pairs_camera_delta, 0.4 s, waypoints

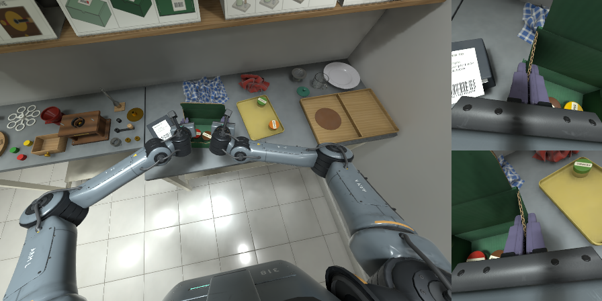R -1 -142 707, 9 -56 82, 99 11 -3, 7. L -187 -135 704, -14 -55 82, 99 -16 5, 6. Base. Camera 757, 0 -36 -93

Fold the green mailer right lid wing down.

R: position x=+1 y=+43 z=+31 rotation rx=-1.0 ry=-0.3 rz=-2.8 grip=-2 | L: position x=+1 y=+42 z=+33 rotation rx=-0.5 ry=+0.4 rz=+2.9 grip=-1 | base forward=+0 left=+0 turn_left=+0.0
